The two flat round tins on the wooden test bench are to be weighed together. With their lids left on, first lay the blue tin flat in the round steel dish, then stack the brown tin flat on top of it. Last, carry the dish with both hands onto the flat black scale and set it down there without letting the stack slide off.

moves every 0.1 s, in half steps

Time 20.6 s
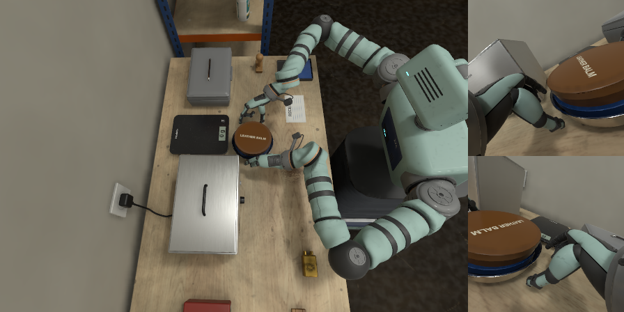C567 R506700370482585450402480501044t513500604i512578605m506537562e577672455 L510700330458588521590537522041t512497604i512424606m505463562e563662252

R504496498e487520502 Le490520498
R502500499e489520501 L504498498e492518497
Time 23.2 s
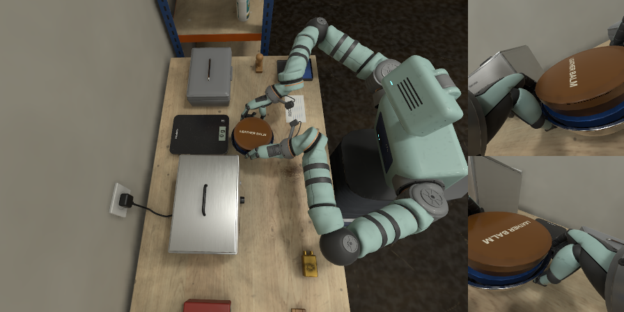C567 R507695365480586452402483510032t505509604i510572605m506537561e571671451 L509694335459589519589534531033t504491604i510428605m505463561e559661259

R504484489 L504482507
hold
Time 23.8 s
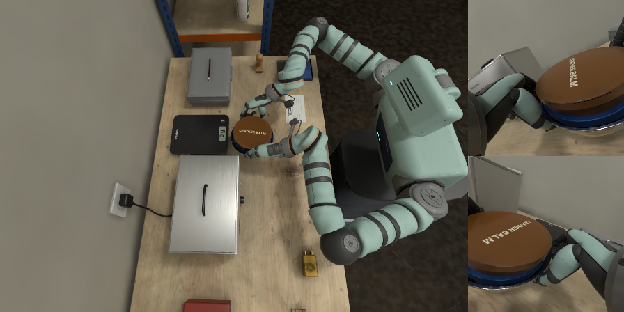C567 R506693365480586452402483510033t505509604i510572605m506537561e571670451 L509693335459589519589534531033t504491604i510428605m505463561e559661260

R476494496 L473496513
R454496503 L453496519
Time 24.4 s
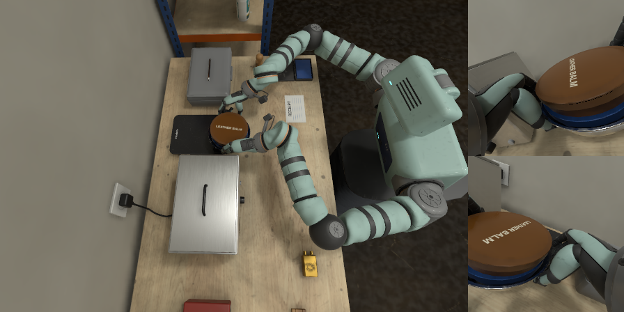C567 R484694371481586452402484510033t505509604i510572605m506537561e566673445 L487693340460590518589533531033t504492604i510428605m505463561e555666268

R419492511 L418492527e485514563
R419492511 L418492527e487514569
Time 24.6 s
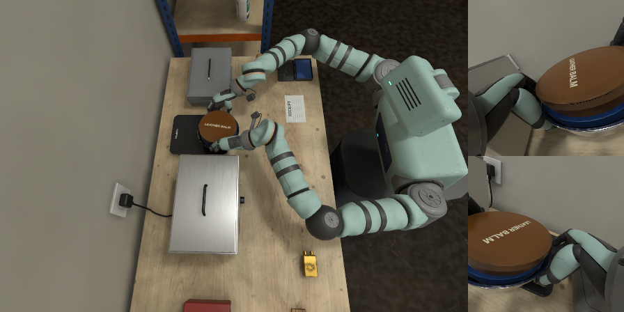C567 R474693373481586452402484510033t505509604i510572605m506537561e563674440 L477693342460590518589533531033t504492604i510428605m505463561e553667274

R420492510 L421494526
R428496509 L427496525
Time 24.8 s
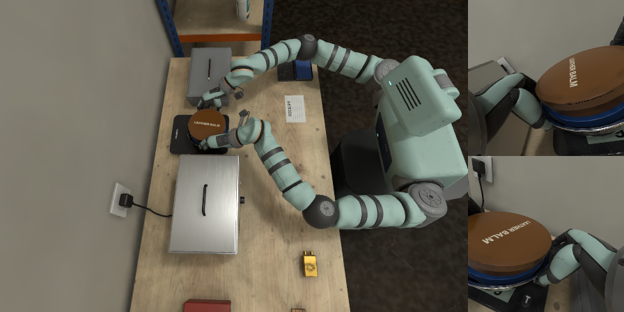C567 R465694375481586452402484509033t505509604i510572605m506537561e560674434 L467694344460590518589533531033t505492604i510428605m505463561e552668281

R440498505 L440498523
R462506501 L461504517
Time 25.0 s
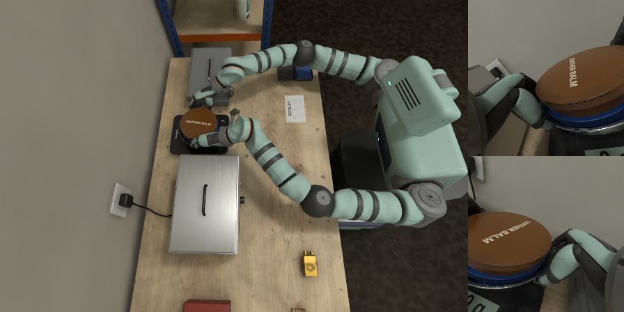C567 R458695377481586452402484509033t505509604i510572605m506537561e557675427 L461694346460590518589533531033t505492604i510428605m505463561e551670289

R482508495 L481508512
R496508491 L497508508
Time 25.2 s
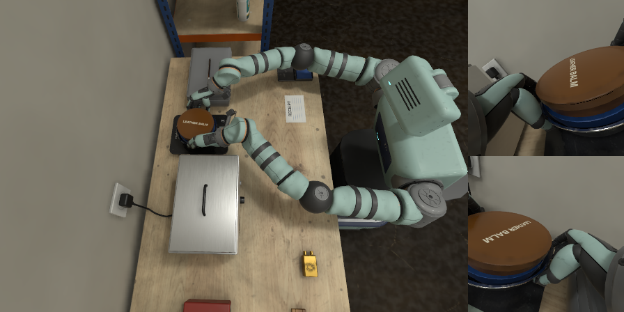C567 R456697377481586452402484510033t506509604i510572605m506537561e556676424 L459696347460590519589534531033t505492604i511428605m505463561e551671292

R504506489 L505506506
R508502489 L505504506
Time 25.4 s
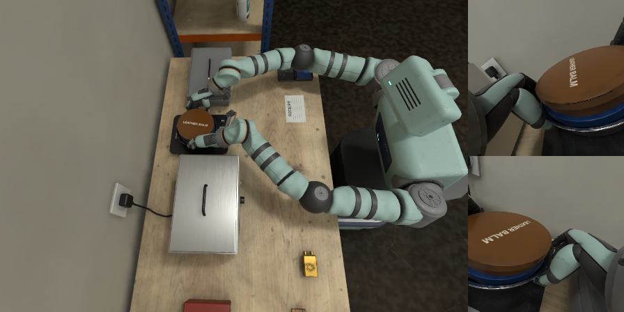C567 R456697377480586452402483510033t506509604i510572605m506537561e556676424 L459697346459589519589534531033t505492604i511428605m505463561e551672292

R508500489
hold
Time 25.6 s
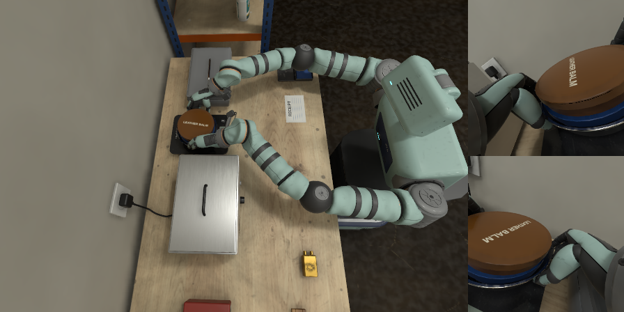C567 R456697377480586452402483510033t506509604i510572605m506537561e556677424 L459697346459589519589534531033t505492604i511428605m505463561e551672292

R504500489 L505498506
hold
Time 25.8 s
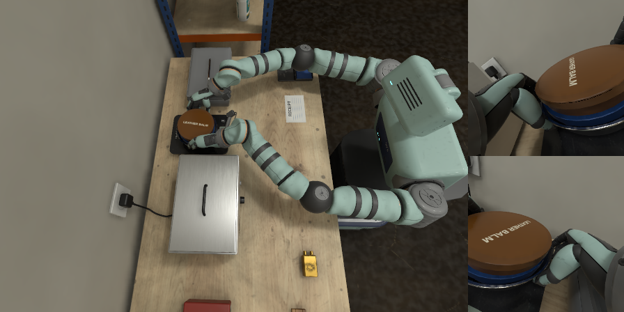C567 R456697377480586452402483510033t506509604i511572605m506537561e556677424 L459697346459589519589534531034t505492604i511428605m505463561e551672292

hold
R504500498499494503500 L504496498499506503500
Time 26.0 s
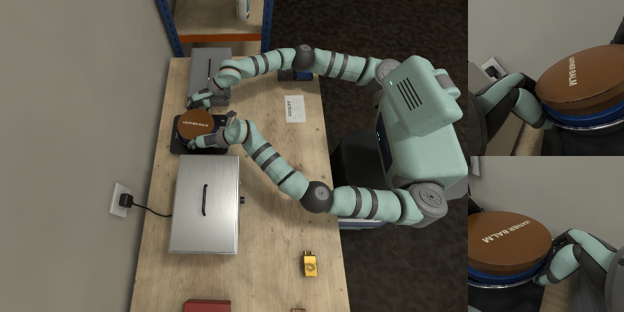C567 R456697377480586452402483510033t506509604i511572605m506537561e556677424 L459697346459589519589534531034t505492604i511428605m505463561e551672292

R503498505500488504500t507497501i502499501 L504496489499512503500t507502501i502500500
R500498509500488504500t505493500i501505500m500500501 L504496485499512503500t506506501i502495501m500500501
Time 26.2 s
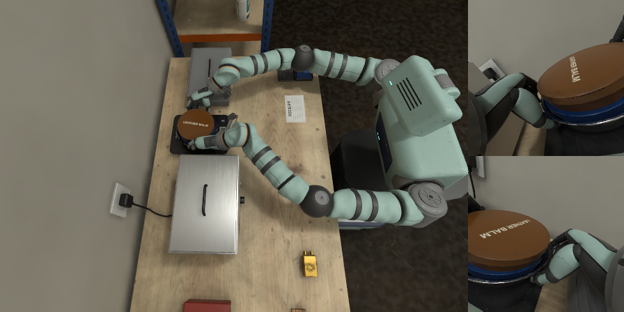C567 R456698378482585451402481504034t511507605i512571606m506537561e556678424 L459697345459589520590535526035t510493604i512428605m505463561e551673289

R501496511500490504500t503492500i501509500 L504494485499510503500t503508500i501492500
R504490509t501493500 L505490488
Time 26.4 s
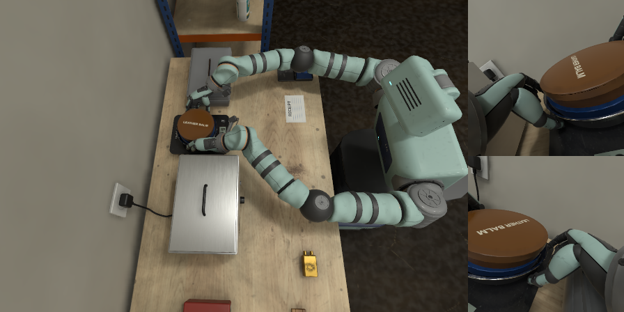C567 R455698379482585450402480501042t512502605i512577606m506537562e556678424 L459697344459589521590536523042t512498605i513423606m505463562e551673286

R507484505 L507484492
R513476505 L513474494
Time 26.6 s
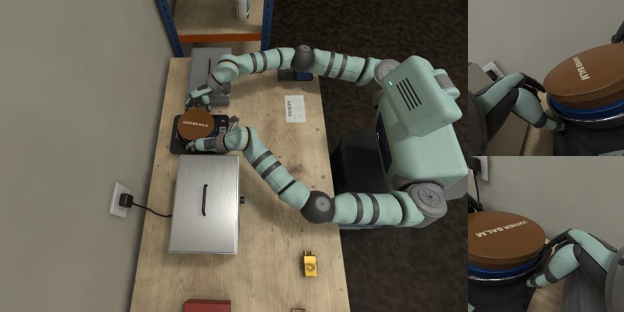C567 R456696380482585450402480501046t513499605i513579606m506537562e556678424 L459695343459589521590536523045t512500604i513421605m505463562e551672285

R522466505 L521466494
R538454505 L536456496e507476479
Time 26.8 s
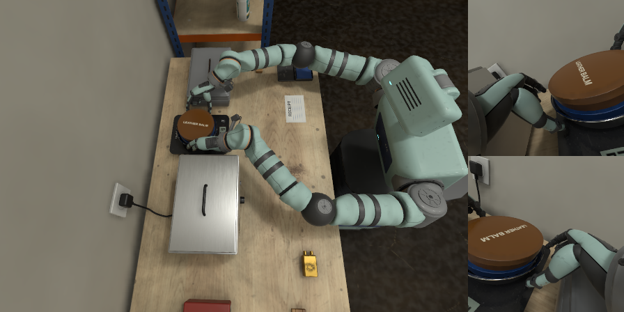C567 R458692381482585450402480501047t513499605i513579605m506537562e557676427 L462692343459589521590536523046t512500604i513421605m505463562e551671283

R554448505 L550448497t500501500
R569446504 L568446498
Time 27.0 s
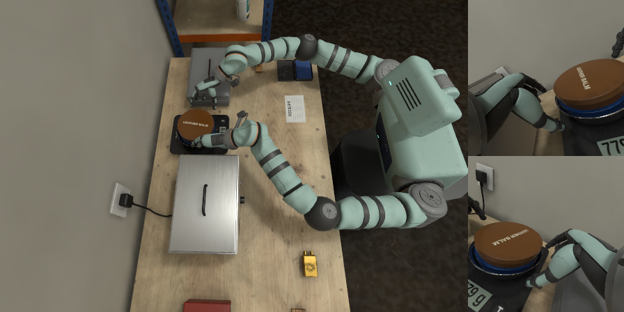C567 R464687381481585451402479501047t513499605i513579605m506537562e560674433 L468686343459588521590537523046t512501604i513421605m505463562e552667280

R580446505 L581446498
R589446505 L589446499
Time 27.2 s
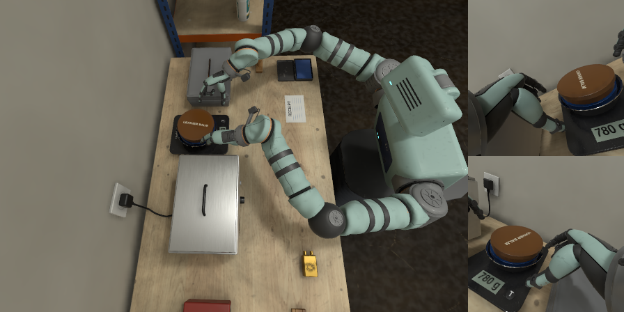C567 R473681382481585451402479501047t513499605i513579605m506537562e564671441 L477680343458588522590537523047t512501604i513421605m505463562e554663275

R591448504 L590448498e516464470
R576458505e530488539 L575458498e517470476
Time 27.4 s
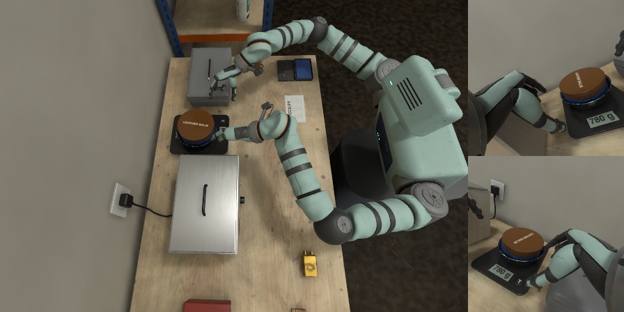C567 R483676383481585451402479502047t513499605i513579605m506537562e569667447 L486675343458588522590537523047t512501604i513421605m505463562e556659271

R555468504 L555470499e509478491
R527484500 L529486499e504490498
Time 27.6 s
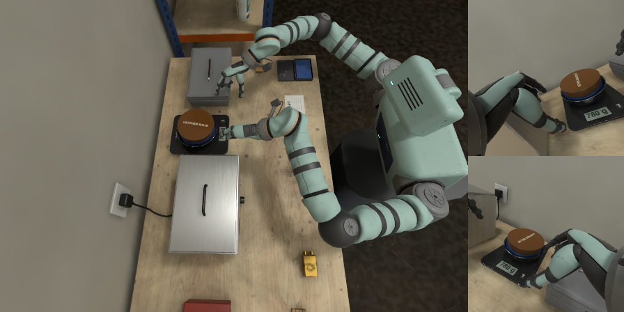C567 R488673384481585451402479501047t513499605i513579605m506537562e572667451 L491673343458588521590537523047t512501604i513421605m505463562e557656269

R508494498
hold
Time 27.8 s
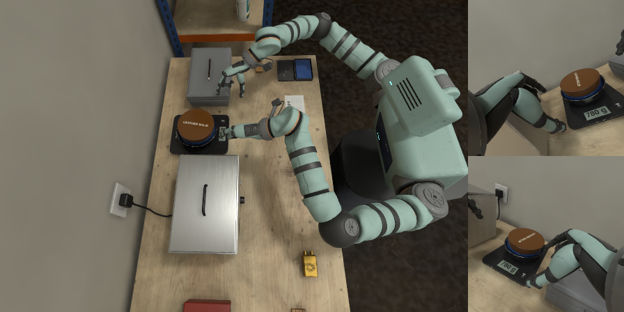C567 R488673383482585450402480501047t513499605i513579605m506537562e572666451 L491673343459589521590536523047t512501604i513421605m505463562e557655269

hold
hold
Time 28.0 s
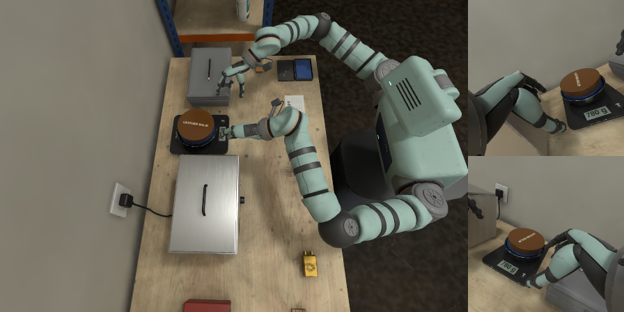C567 R488673383482585450402480501047t513499605i513579605m506537562e572666451 L491673343459589521590536523047t512501604i513421605m505463562e557655269

hold
R504494498 L504496498
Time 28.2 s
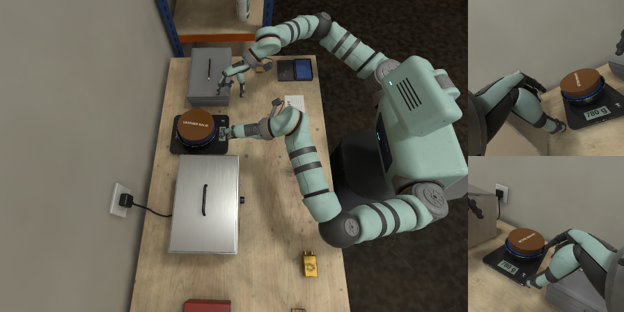C567 R488673383482585450402480501047t513499605i513579605m506537562e572666451 L492673343459589521590536523047t512501604i513421605m505463562e557655269

L504496498
R504496498
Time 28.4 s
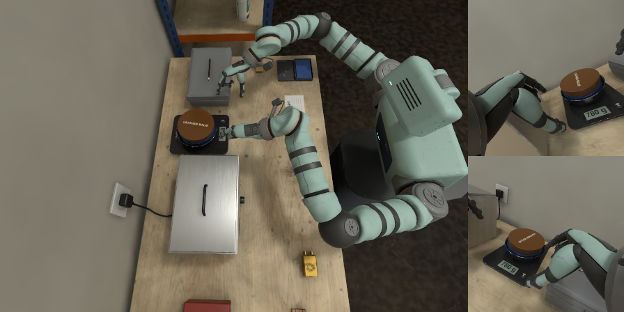C567 R488673383482585450402480501047t513499605i513579605m506537562e572666451 L492673343459589521590536523047t512501604i513421605m505463562e557655269

hold
L504496498
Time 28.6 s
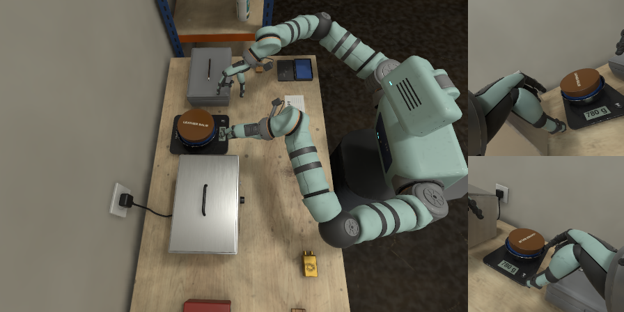C567 R488673383482585450402480501047t513499605i513579605m506537562e572666451 L492673343459589521590536523047t512501604i513421605m505463562e557655269

hold
hold
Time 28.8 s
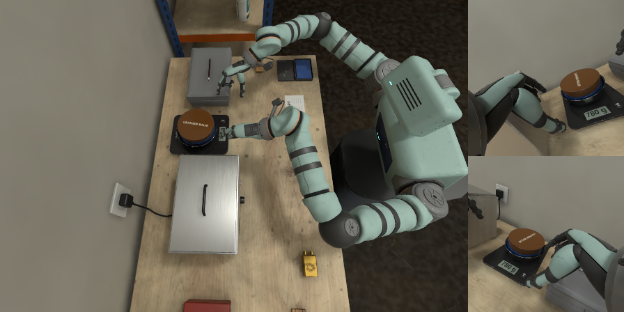C567 R488673383482585450402480501047t513499605i513579605m506537562e572666451 L492673343459589521590536523047t512501604i513421605m505463562e557655269

hold
hold
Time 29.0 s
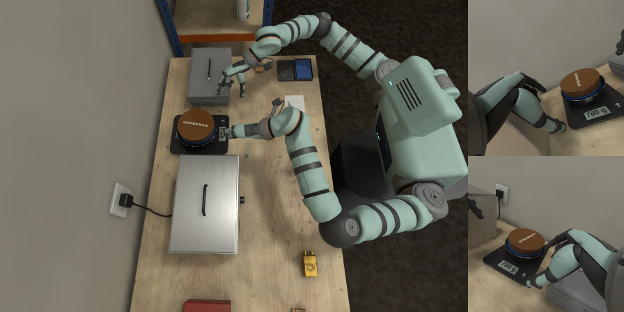C567 R488673383482585450402480501047t513499605i513579605m506537562e572666451 L492673343459589521590536523047t512501604i513421605m505463562e557655269

done
